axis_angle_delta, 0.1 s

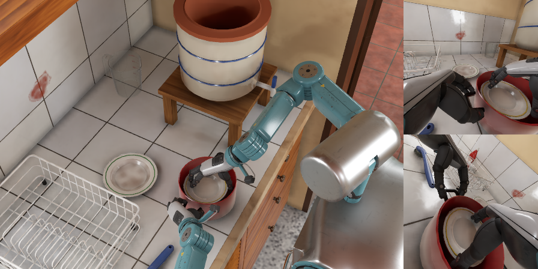R 468 -84 953, 4 2 -100, 91 41 5, 96, tips 15 -13 122, 21 106 124, 4 106 125. L 476 27 971, 0 -70 -72, -100 1 0, 46, tips 16 -17 124, 21 -76 125, 3 -78 125. Camera 47 723 2270, 32 -56 -76, -88 -48 -1

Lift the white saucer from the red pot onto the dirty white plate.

right position: 0.6 0.2 -0.1; rotation: 0.46 -0.89 0.00 1.2; thumb: 0.0 0.1 0.1; index: 0.0 0.0 0.0
left position: 0.0 0.0 -0.1; rotation: 0.49 0.87 0.04 0.2; gripper: 3.1; thumb: 0.0 -1.4 -0.2; index: -0.1 0.9 -0.1; middle: 0.1 0.6 -0.1
